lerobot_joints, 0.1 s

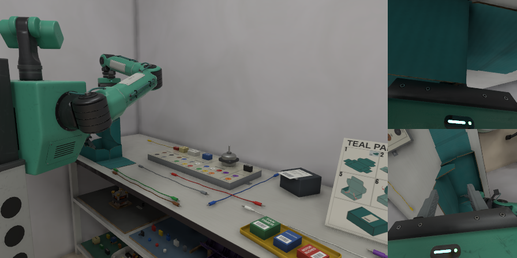R joints 106 1 -83 71 103 -102 16, 584 104 1106, -1 0 -100, -83 55 1, 58. L joints 74 62 -92 103 61 -43 29, 659 315 804, 54 -23 -81, 39 92 0, 3. Torso joints 564. Base. Camera -639 -919 1254, 90 39 -19, 40 -92 1
{"right_j1.pos": 106.0, "right_j2.pos": 0.8, "right_j3.pos": -83.1, "right_j4.pos": 70.8, "right_j5.pos": 103.3, "right_j6.pos": -101.7, "right_j7.pos": 16.0, "right_grip.pos": 53, "left_j1.pos": 74.1, "left_j2.pos": 61.6, "left_j3.pos": -92.1, "left_j4.pos": 103.2, "left_j5.pos": 61.3, "left_j6.pos": -43.4, "left_j7.pos": 29.3, "left_grip.pos": 2, "t1.pos": 563.9, "forward.pos": 0.0, "left.pos": 0.0, "turn_left.pos": 0.0}

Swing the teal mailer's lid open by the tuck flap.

{"right_j1.pos": 105.7, "right_j2.pos": -5.7, "right_j3.pos": -83.3, "right_j4.pos": 56.5, "right_j5.pos": 100.3, "right_j6.pos": -102.5, "right_j7.pos": 0.8, "right_grip.pos": 53, "left_j1.pos": 73.4, "left_j2.pos": 61.7, "left_j3.pos": -92.2, "left_j4.pos": 102.9, "left_j5.pos": 60.7, "left_j6.pos": -42.1, "left_j7.pos": 29.2, "left_grip.pos": 0, "t1.pos": 563.4, "forward.pos": 0.0, "left.pos": 0.1, "turn_left.pos": 0.0}
